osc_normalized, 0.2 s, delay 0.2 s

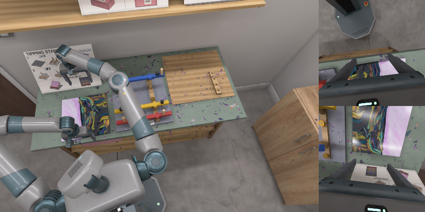R 750 -3 165, -1 0 -100, 23 97 0, 120. L 401 94 60, 0 0 -100, 22 98 0, 120. Base. Camera -110 -169 1228, 42 -19 -89, -39 -92 1

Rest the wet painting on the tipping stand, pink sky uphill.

[0.032, 0.030, -0.269, 0.004, 0.001, 0.009, -0.88, -0.019, 0.009, -0.039, 0.001, -0.010, 0.011, -0.88, 0.000, 0.000, 0.000]
